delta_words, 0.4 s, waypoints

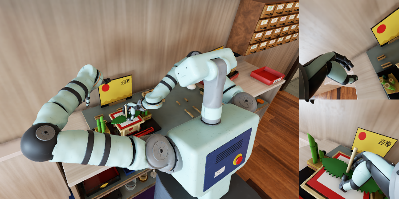R -92 676 697, -43 86 -27, -56 -2 83, 21, tips 14 16 90, 14 63 92, 5 36 62. L -266 530 632, 0 100 0, 79 0 -61, 22, tips 13 -22 105, 20 -57 105, 5 -57 105. Base. Camera 1584, 3 62 78, 100 -5 0

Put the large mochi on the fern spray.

R right 6 up 58 away 5 open 10t499493501i499507500m500500501 L right 1 close 1t500500500i500501500m500500501 B500501500
